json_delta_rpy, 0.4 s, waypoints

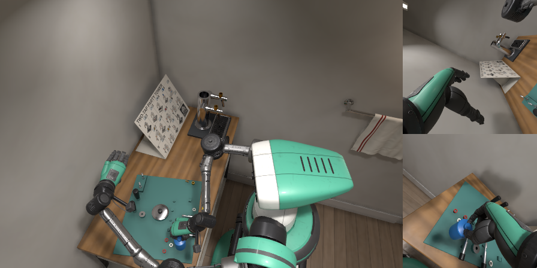R 366 121 878, 1 0 -100, 99 17 1, 4, tips 15 34 124, 15 63 125, 6 44 71, -10 40 63, -21 39 57. L 643 31 1162, 42 -50 -76, 14 86 -49, 96, tips 15 12 123, 21 -106 124, 4 -106 125, -13 -107 122, -28 -104 102. Base. Camera 169 501 2084, 18 -62 -76, -95 -30 2

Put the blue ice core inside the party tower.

{"right": {"position": {"x": -0.9, "y": 0.4, "z": 20.8}, "grip": 0.00, "thumb": {"thumb_x": 1.0, "thumb_y": 15.0, "thumb_z": -4.8}, "index": {"index_x": 2.2, "index_y": -14.6, "index_z": -4.6}, "middle": {"middle_x": 0.1, "middle_y": 0.1, "middle_z": -5.0}, "ring": {"ring_x": -0.1, "ring_y": 0.2, "ring_z": -3.8}, "little": {"little_x": 0.1, "little_y": 0.2, "little_z": -2.5}}, "left": {"position": {"x": -0.3, "y": -0.1, "z": 0.3}}}
